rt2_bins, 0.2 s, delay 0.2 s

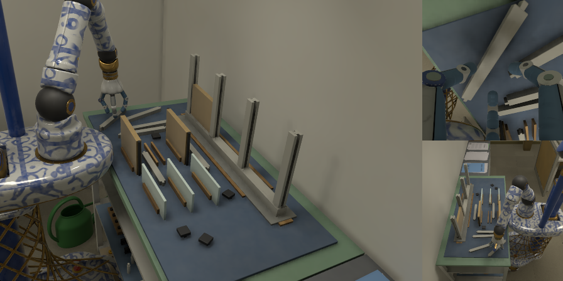R 316 306 58, 6 -6 -100, 71 -70 9, 53, tips 0 -35 147, 30 17 147, -30 18 147. Base. Camera -43 -1129 818, 43 74 -51, 89 -46 9

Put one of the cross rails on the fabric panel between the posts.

0 128 128 120 128 128 128 185 128 130 128 126 127 128 130 127 128 128 128 128
